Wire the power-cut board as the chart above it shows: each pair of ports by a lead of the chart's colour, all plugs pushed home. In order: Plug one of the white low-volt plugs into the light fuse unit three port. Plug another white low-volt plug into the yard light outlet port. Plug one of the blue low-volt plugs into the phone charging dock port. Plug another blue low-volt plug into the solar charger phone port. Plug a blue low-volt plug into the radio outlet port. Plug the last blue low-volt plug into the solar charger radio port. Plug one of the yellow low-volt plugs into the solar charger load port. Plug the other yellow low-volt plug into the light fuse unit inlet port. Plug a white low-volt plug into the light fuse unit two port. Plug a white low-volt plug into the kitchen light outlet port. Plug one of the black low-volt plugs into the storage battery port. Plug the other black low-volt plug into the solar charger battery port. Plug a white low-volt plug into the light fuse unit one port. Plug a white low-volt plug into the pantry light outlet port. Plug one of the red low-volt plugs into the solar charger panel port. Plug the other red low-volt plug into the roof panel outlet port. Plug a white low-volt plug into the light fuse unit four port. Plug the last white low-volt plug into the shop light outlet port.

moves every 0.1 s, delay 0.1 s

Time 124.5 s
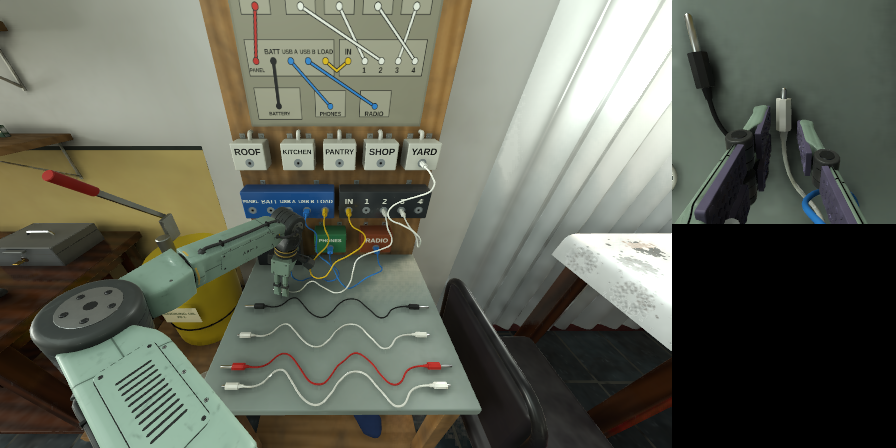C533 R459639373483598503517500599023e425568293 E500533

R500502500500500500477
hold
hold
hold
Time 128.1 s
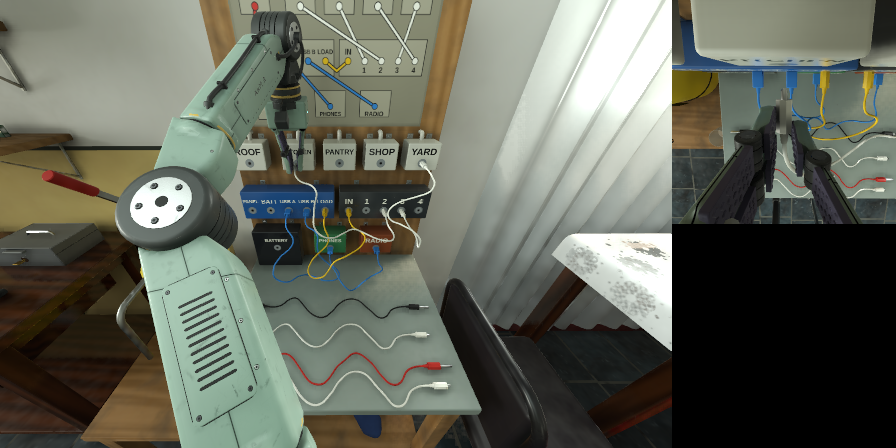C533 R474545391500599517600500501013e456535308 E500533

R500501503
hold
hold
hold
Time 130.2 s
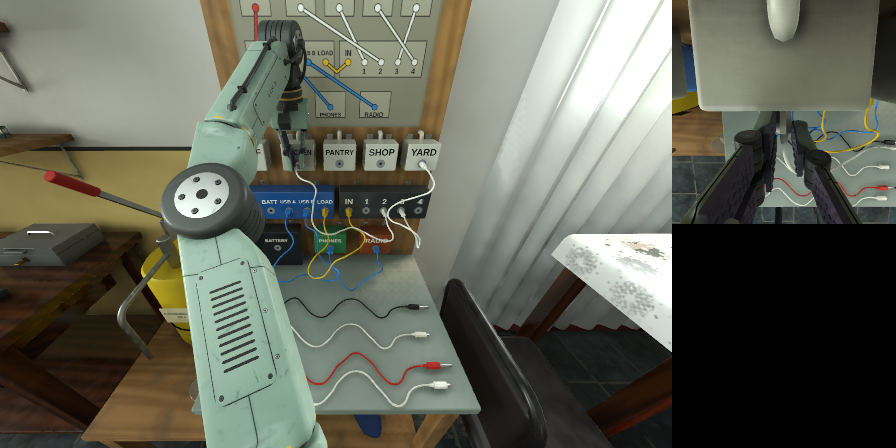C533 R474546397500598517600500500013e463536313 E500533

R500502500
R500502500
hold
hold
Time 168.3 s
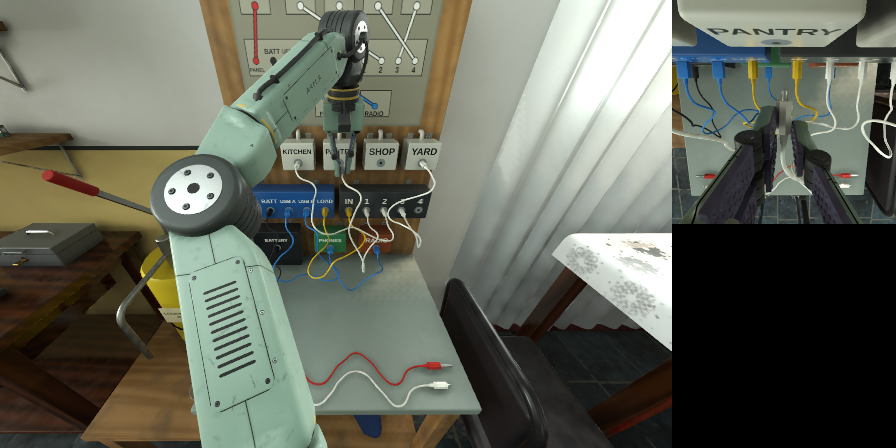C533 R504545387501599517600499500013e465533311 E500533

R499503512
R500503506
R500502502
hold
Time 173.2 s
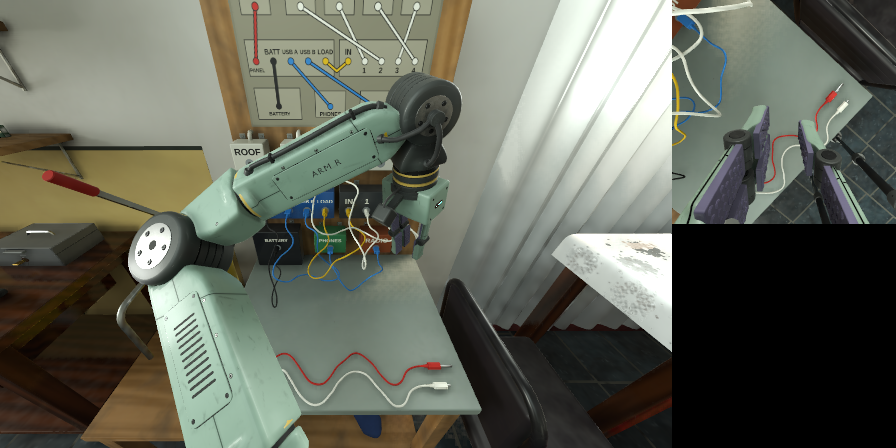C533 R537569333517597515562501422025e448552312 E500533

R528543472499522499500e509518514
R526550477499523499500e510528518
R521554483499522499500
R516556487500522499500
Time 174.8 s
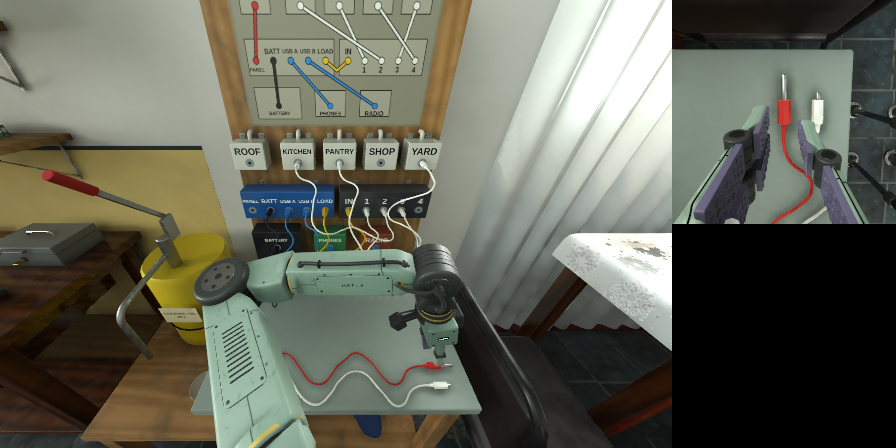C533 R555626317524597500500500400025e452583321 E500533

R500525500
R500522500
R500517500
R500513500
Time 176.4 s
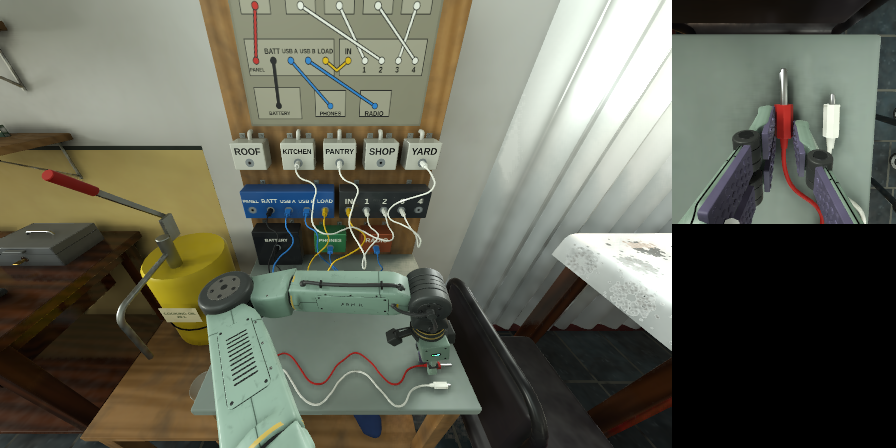C533 R555639317524597500500500400015e451591320 E500533

R494482502
R484471506
R472466511
R460467515500499500500
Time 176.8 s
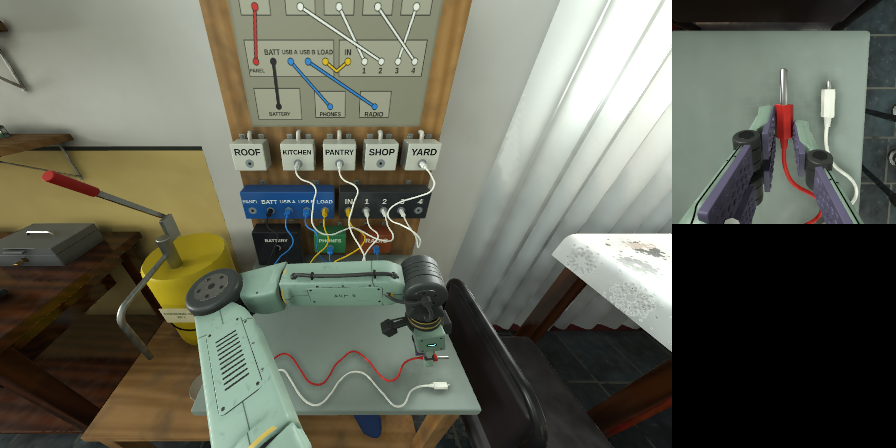C533 R550631318524597500500500400015e448587319 E500533

R451472518500497500500
R446476519499491501500e461494461
R446480519499485501500e465493460
R445482520500479501500e469495459
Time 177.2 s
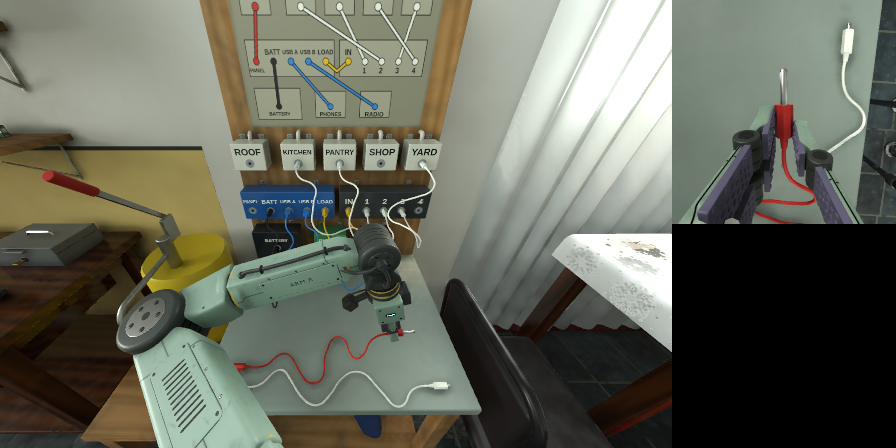C533 R529619326525597502510500400015e432585304 E500533

R444482521500476501500e472495459
R448477521500475501500
R450472521500475501500e485484470
R449469521500474501500e486482470
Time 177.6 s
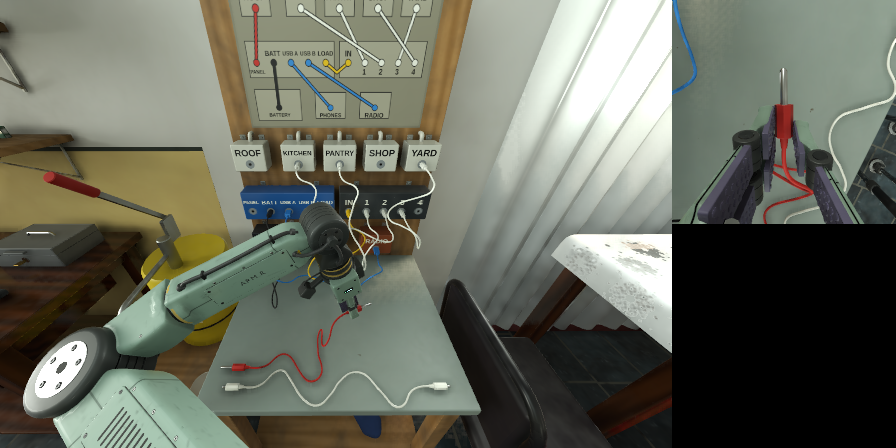C533 R506610335522597511544500410014e421583287 E500533

R450470519500475500500e490482473
R449471519500475500500e492482475
R450472519500475501500e494482479
R449474521500475501500e497475480
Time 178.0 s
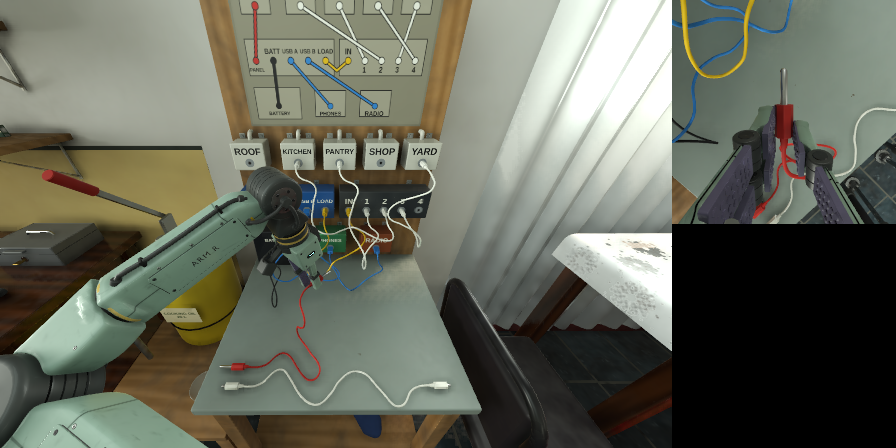C533 R484596343517597517573499432014e416575275 E500533

R448474523500475501500e499465477
R450476524501475500500e502468484
R449477526501475501500e504476493
R450480530500475501500e506482504
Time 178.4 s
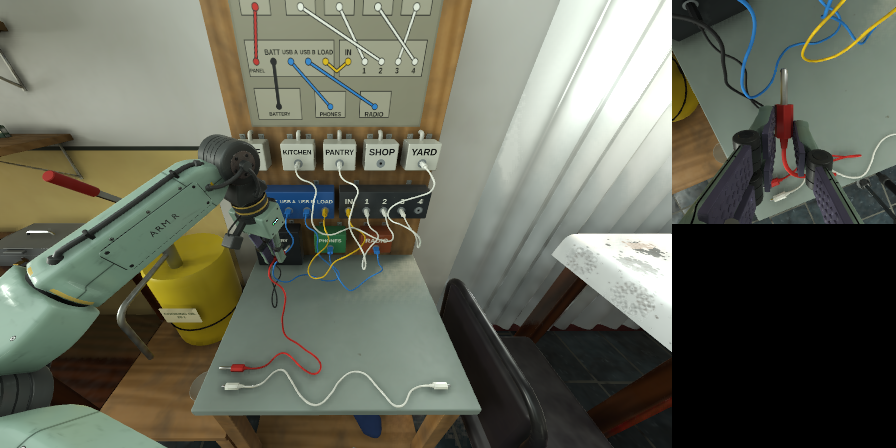C533 R462585353509597522593499464014e415563267 E500533

R453483534500476501500e509482512
R457488541501480501500e511486521
R463495545501485501500e513492529
R472502545501491501500e513497532
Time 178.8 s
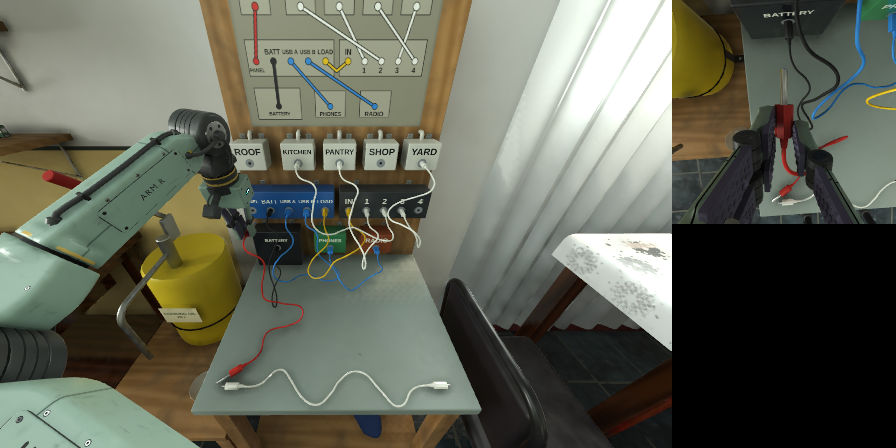C533 R442579368502597523600499495014e419555272 E500533

R482507541e513501531
R491510533e511503525
R496510525
R499508518
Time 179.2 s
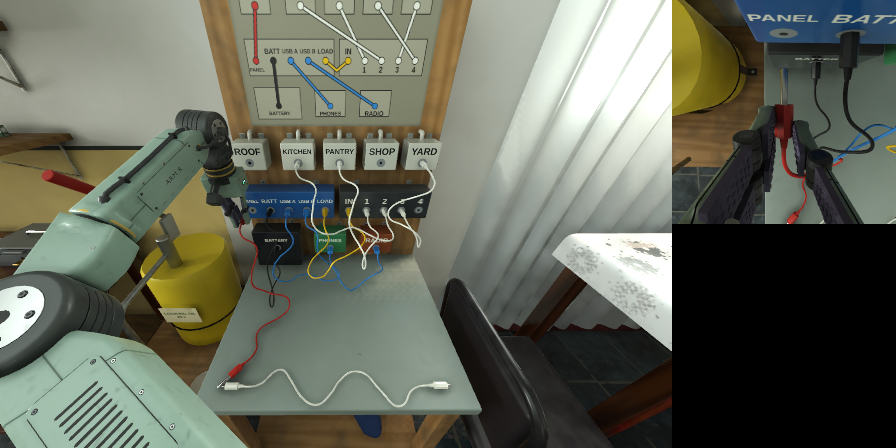C533 R435581384500597524600500501015e425555285 E500533

R501506511
R501503505
R501501502
hold
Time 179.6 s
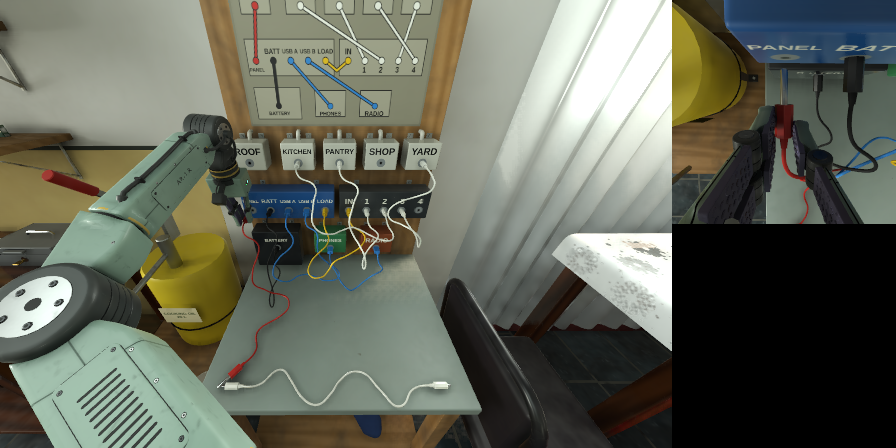C533 R435583388500597524600500501015e426556289 E500533

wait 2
R501500502499500500500
R501500504
R500501506
R500500506
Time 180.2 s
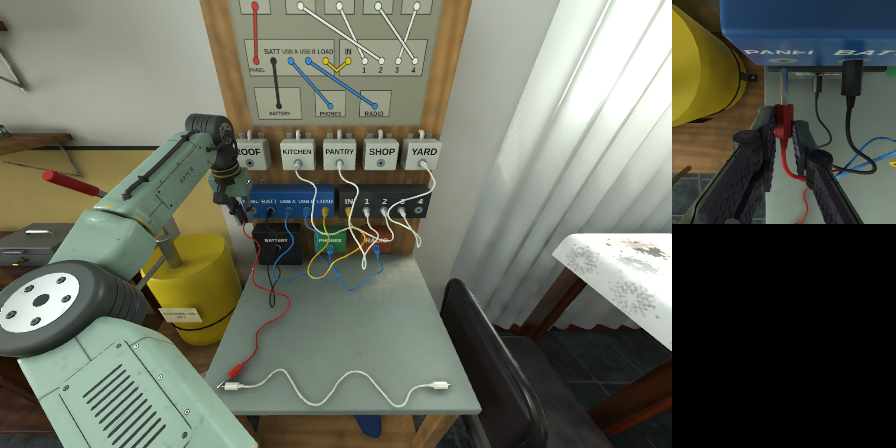C533 R435583389500597523600500501014e427556291 E500533

R500500505
R500500505500500500500
R500500505
R500501505
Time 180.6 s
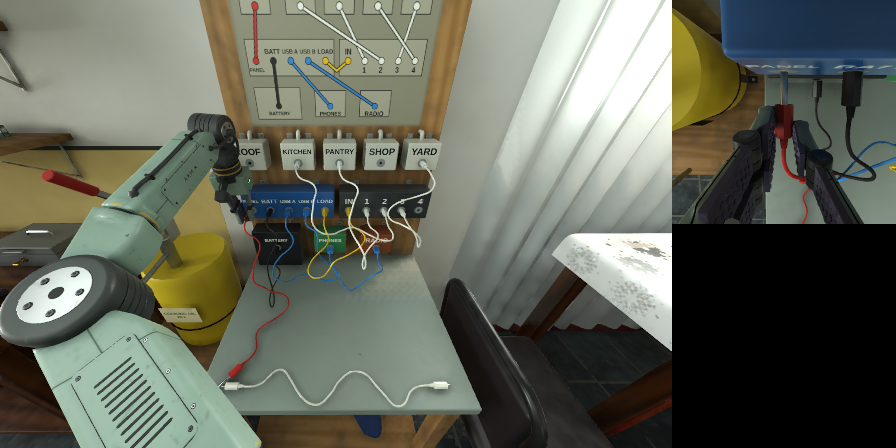C533 R435583391500597523600500501015e429556293 E500533

R500500506
R500500506
R500501506
R500501507
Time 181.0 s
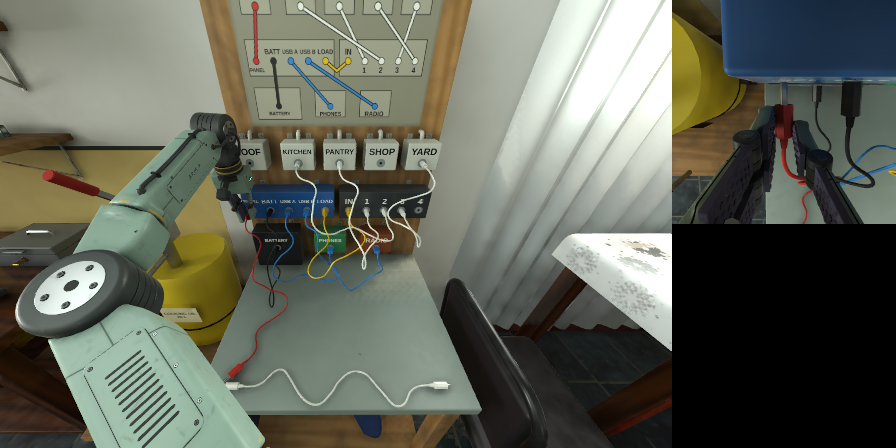C533 R435583393500597523600500500014e430556295 E500533

R500501506501500500500
R500502506502500500500
R500502507
R500502508
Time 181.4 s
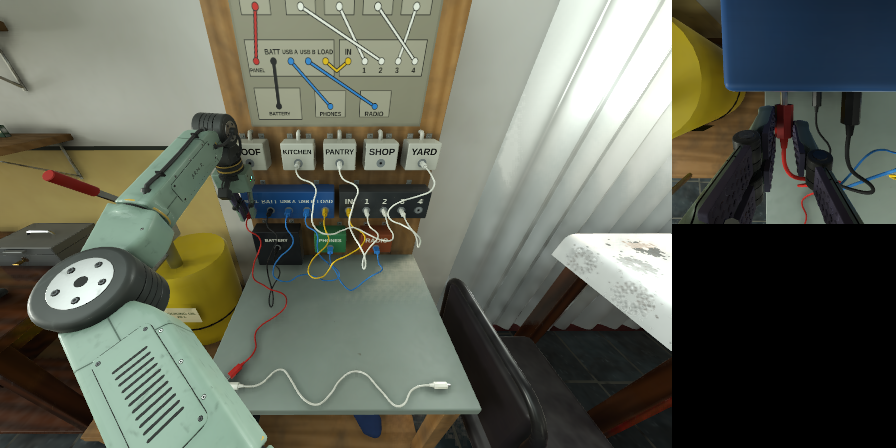C533 R435583395500597524600500500014e431557297 E500533

R500501510
R500502510
R500501509
R500501508
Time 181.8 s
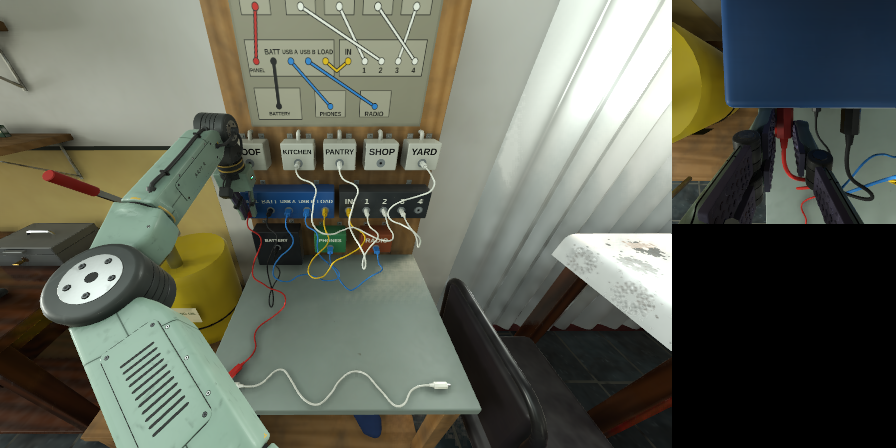C533 R435583397500597524600500500014e433557299 E500533

hold
R500502506
hold
hold
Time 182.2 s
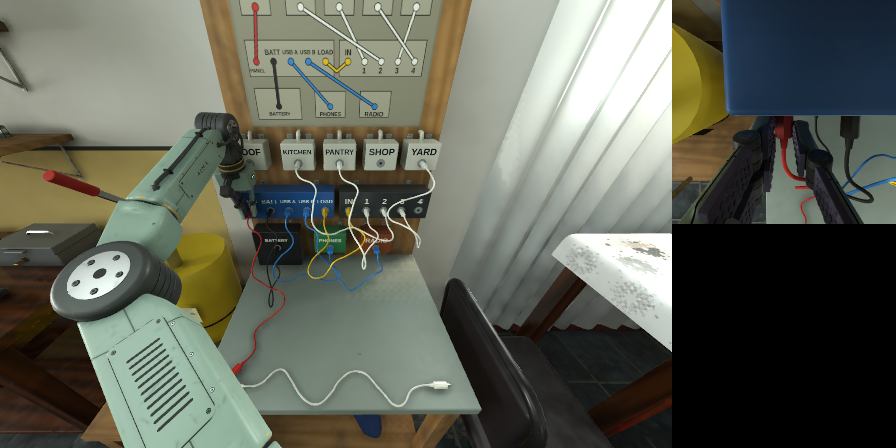C533 R435583398500597523600500500014e433557300 E500533

R500502503
R500502501502500500510e496498494
R500502500
hold
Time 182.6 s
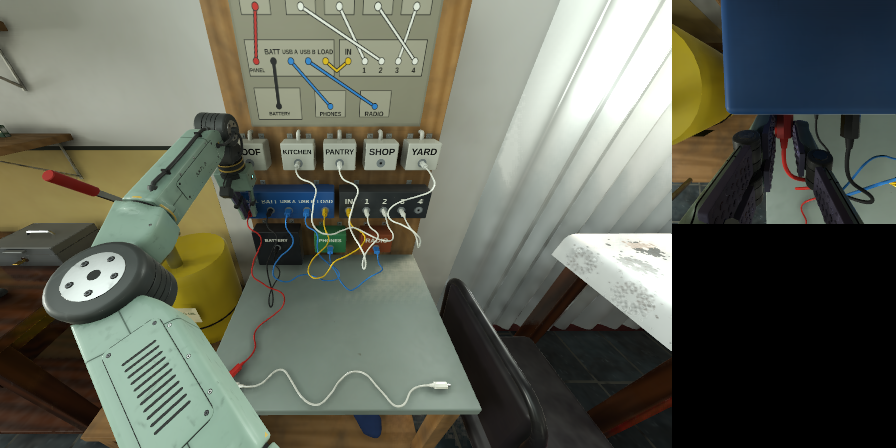C533 R435583398500597524600500500016e433556299 E500533

hold
R500498499
R500492496
R500484492500499500500
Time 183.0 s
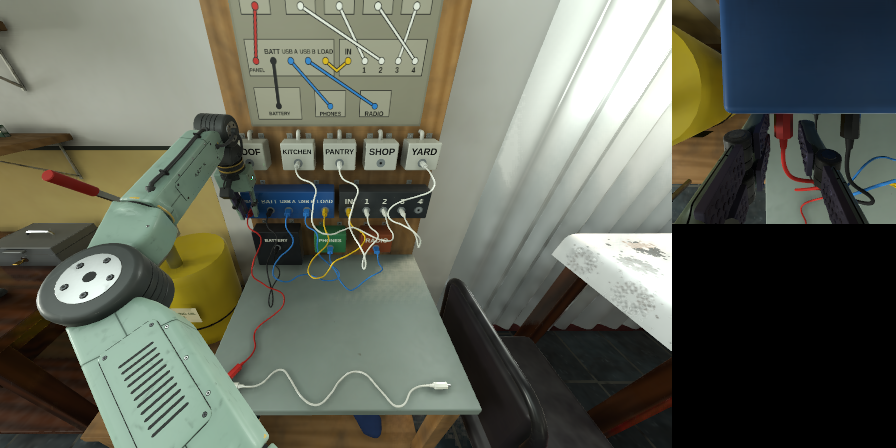C533 R435583397500597525600500500025e432556298 E500533

R500475486500496500500
R500469479500491500500
R499471472500483500500e494480479
R499479467499476500500e492482473
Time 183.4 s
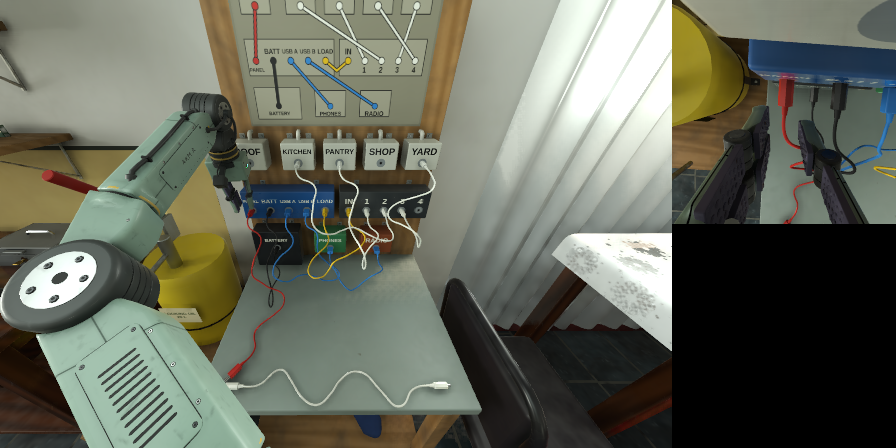C533 R435572390497597525599500510025e431551294 E500533

R499494463499472500500e488489469
R500507461499471499500e485495466
R500516462499471499500e486498468
R500520463499471500500e488499471
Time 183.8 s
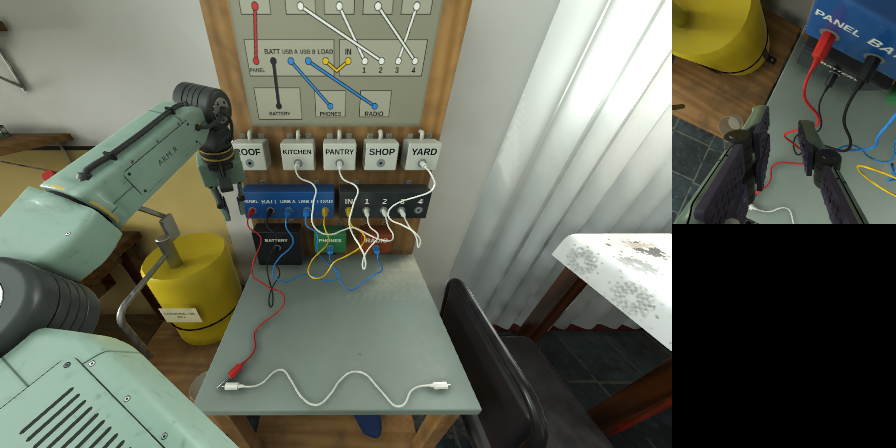C533 R435571374488597522587500549025e426546281 E500533

R501523465499470500500e490500472
R502524467499471499500e493499476
R502526466499470499500e494499477
R503526467499470499500e495499479
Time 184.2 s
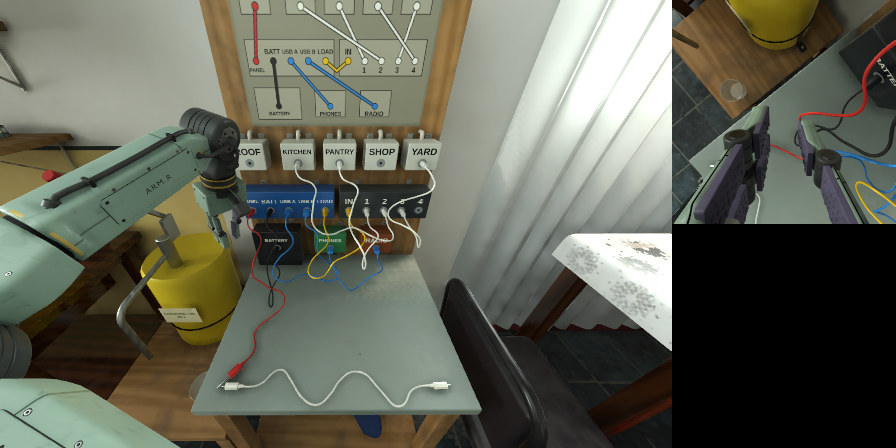C533 R435581359479597515557500582025e422545268 E500533

R504527469499471499500e492509485
R506528469499470499500e490516489
R508527470500471499500
R510526469500470500500
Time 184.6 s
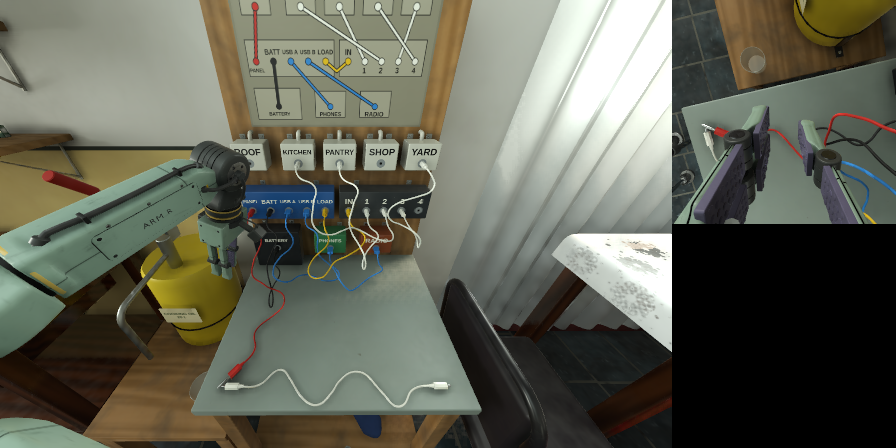C533 R438593345476597504517500599025e419549261 E500533

R510523469499471500500
R508523468499471499500
R506524467500470499500e499500482
R505524467500471499500e499499480
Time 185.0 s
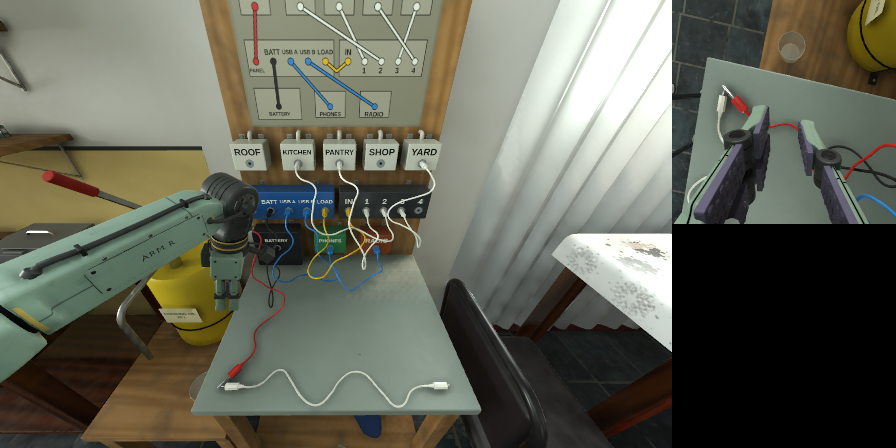C533 R441603332476597494473499596025e417550255 E500533

R503526467499474499500e498502479
R502528470499479499500
R501526479500487500500
R501520489500495500500
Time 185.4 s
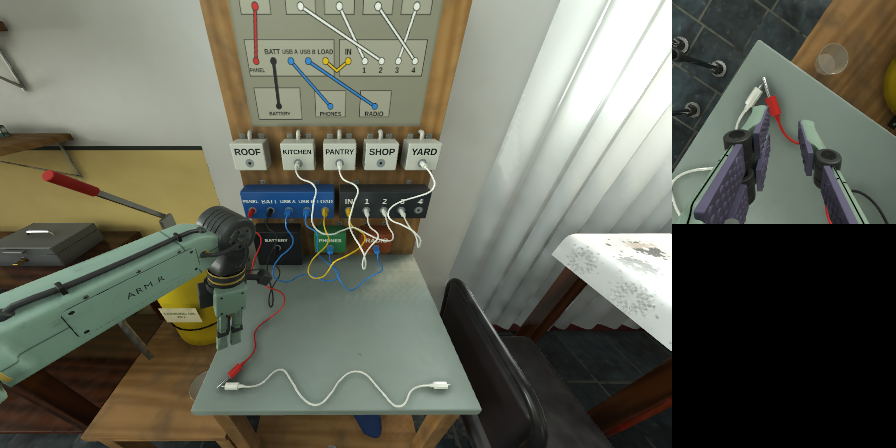C533 R443614318480597486441500581025e416551246 E500533

R501511495
hold
hold
hold
R500506501500499500500
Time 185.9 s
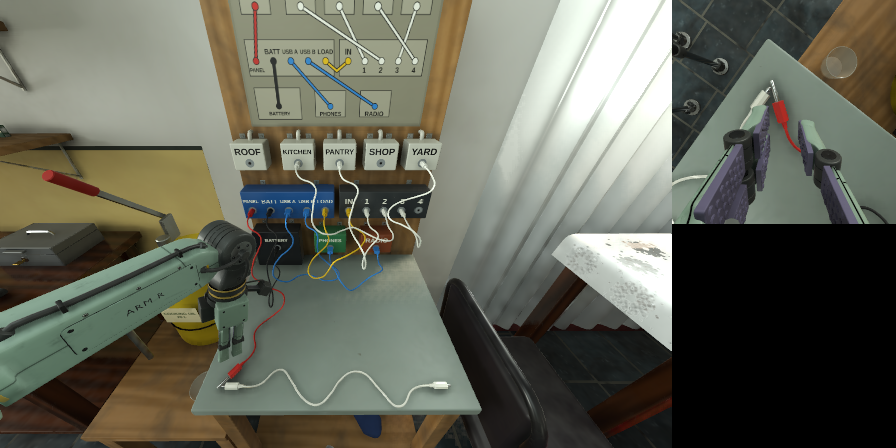C533 R443618316481597486440500580025e415553244 E500533

R501513501500498500500
R502522500500496500500
R502529500500494500500
R502529500500494500500
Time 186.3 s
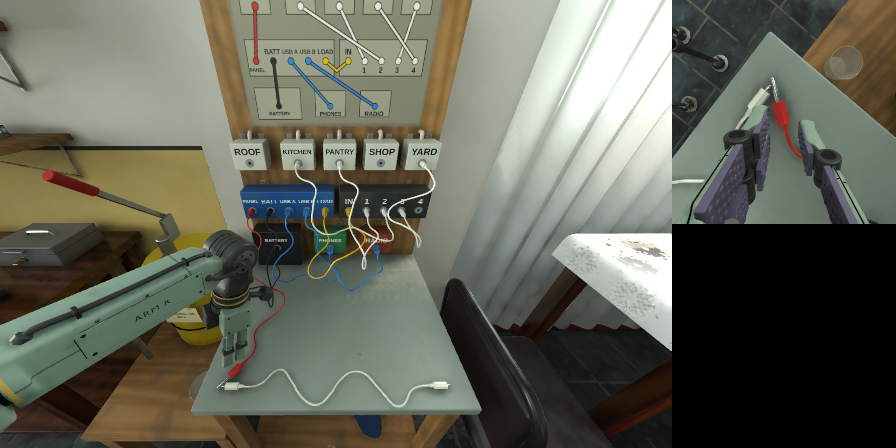C533 R443626316481597484436500577025e415556245 E500533

R501527500500496500500e497509505
R500521500500498500500
R500517500
R500513500
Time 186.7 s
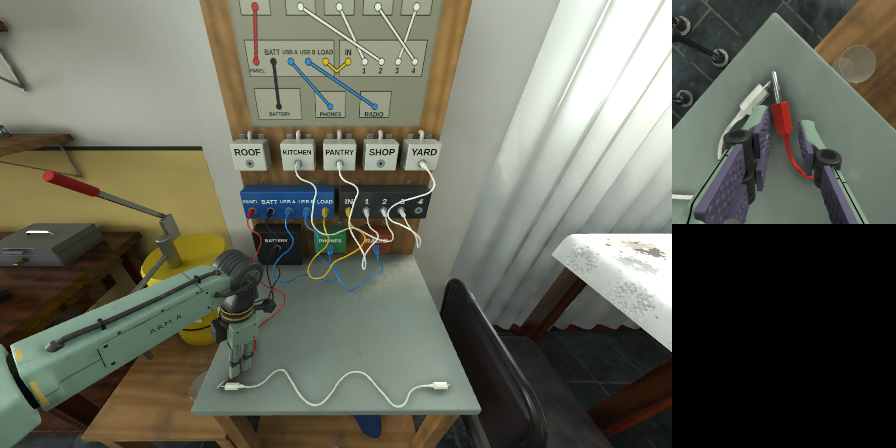C533 R444637316482597483432500573025e413561248 E500533

R500509500
hold
R500501500500500500475
hold
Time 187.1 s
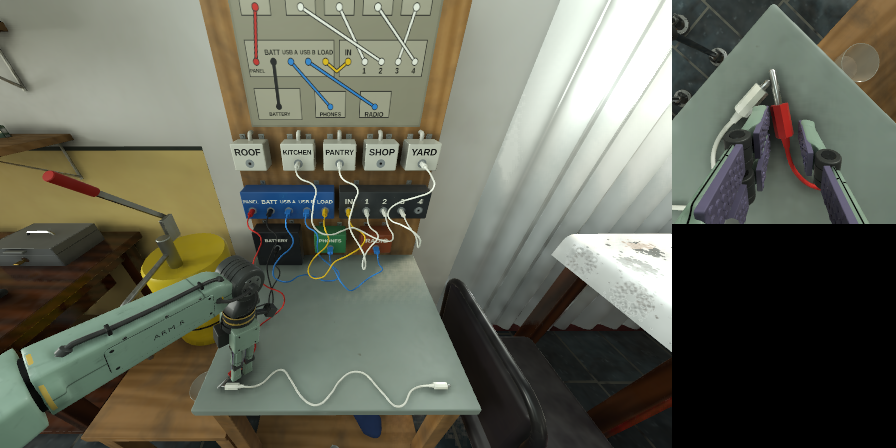C533 R444640316482597483432500573025e413563248 E500533

hold
hold
hold
hold
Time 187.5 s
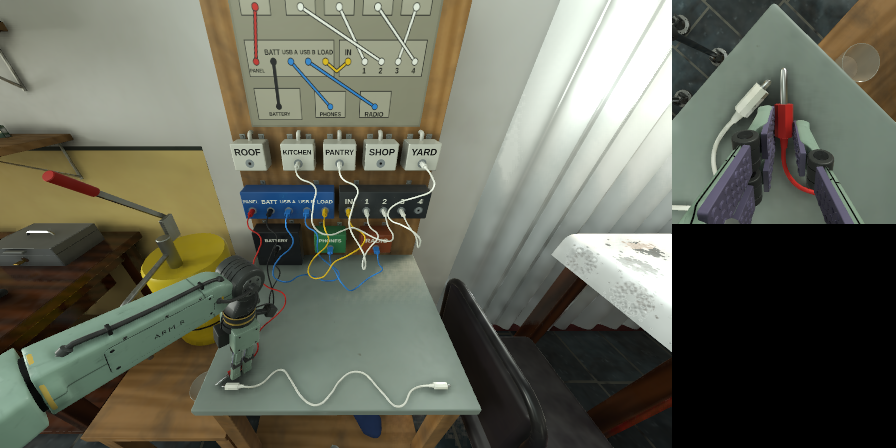C533 R444640316482597483432500573015e413563248 E500533

hold
hold
R500499501
R500491501
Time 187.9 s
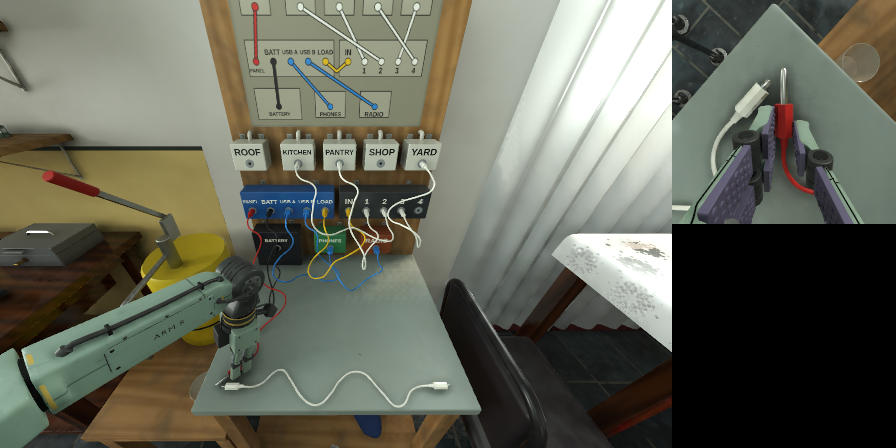C533 R444640316482597483432500573015e413563248 E500533

R500481503500501500500
R501469509500505500500
R502460516499511499500e506482509
R504458522498520499500e506483515
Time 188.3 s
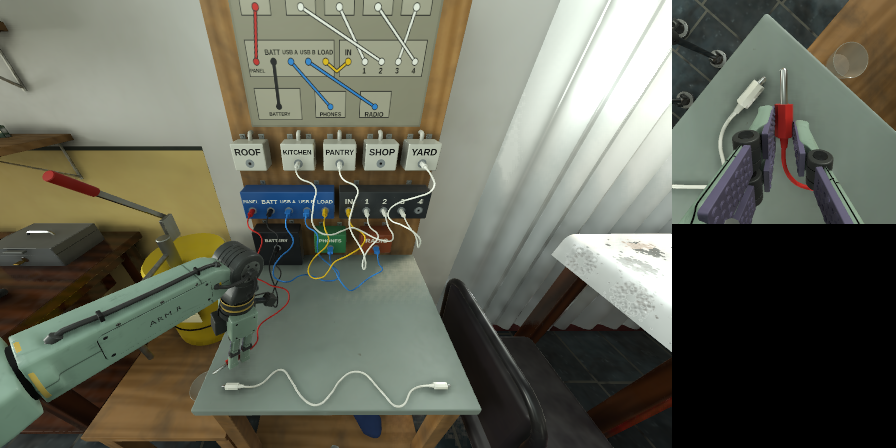C533 R444630319482597484436500577015e414560249 E500533

R504461527498526499500e506487520
R504464530498530499500e506490523
R504467532497531499500e506492524
R503467533497531500500e507491525
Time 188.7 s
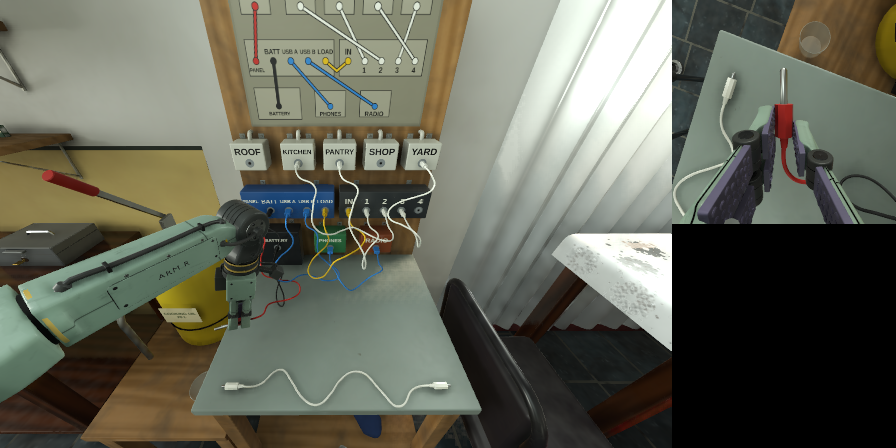C533 R446613331478597489470504595015e416553256 E500533

R502467533498531500500e508492524
R500466532498531500500e508492521
R498465530498531501500e508492518
R496462528498531501500e509491516
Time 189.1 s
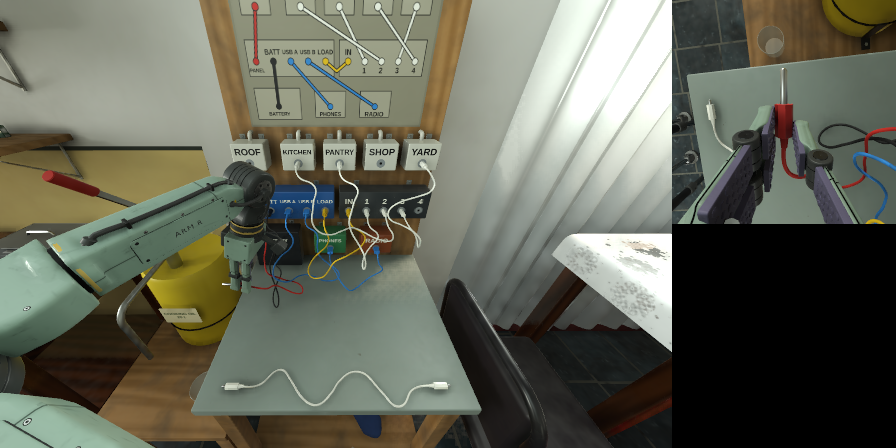C533 R446598345475597496516508598015e419550266 E500533

R495462527498531501500e508492513
R494462527498531502500e509492515
R494463528498531502500e510491516
R496463529498531502500e511491517
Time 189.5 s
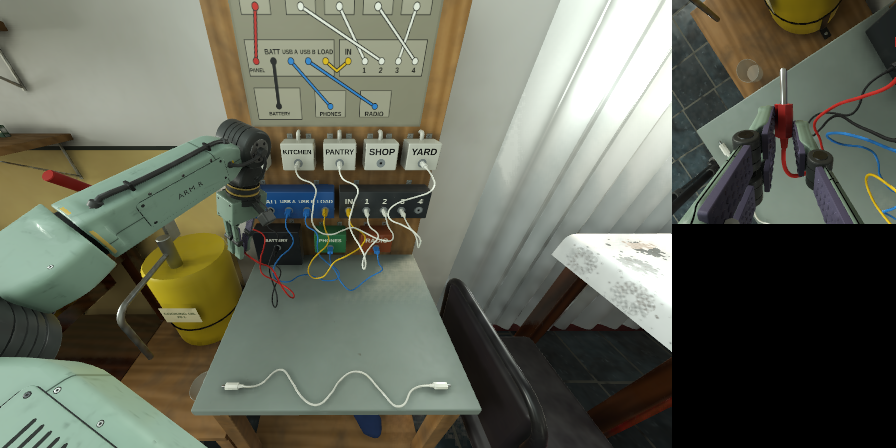C533 R444582357474597504558512581015e423546273 E500533

R496464528499531503500e512491517
R497463526499531503500e513490515
R497461525499531503500e514489514
R498458523500531503500e514488514
